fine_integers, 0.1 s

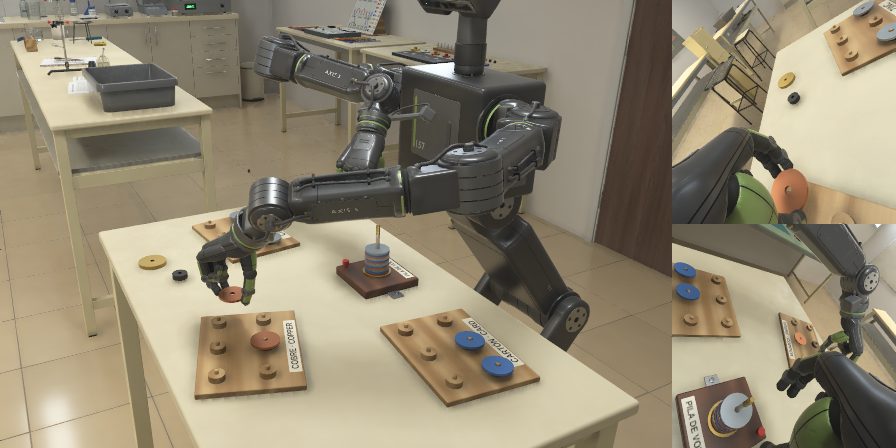R 314 86 150, 3 2 -100, 77 64 3, 55, tips 15 11 124, 24 81 125, 6 82 125, -10 41 64, -22 40 58. L 609 148 68, 1 -5 -100, -43 90 -4, 41, tips 15 -18 125, 24 -74 125, 6 -75 125, -10 -41 60, -21 -40 55. Base. Camera 907 1089 605, -43 -81 -39, -89 46 0
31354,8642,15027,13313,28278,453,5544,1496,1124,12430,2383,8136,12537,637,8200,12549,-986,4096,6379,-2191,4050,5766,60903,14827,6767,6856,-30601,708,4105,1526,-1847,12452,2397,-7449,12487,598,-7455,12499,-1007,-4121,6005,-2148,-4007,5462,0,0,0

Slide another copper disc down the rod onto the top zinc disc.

33072,3858,14735,13328,28297,438,5577,1500,1068,12428,2377,8135,12535,632,8246,12549,-986,4096,6526,-2165,4054,5759,56095,14271,8845,4842,-31016,629,2604,1578,-2338,12407,2370,-7225,12451,600,-7226,12445,-1042,-4151,5953,-2114,-4002,5535,4,-5,-1
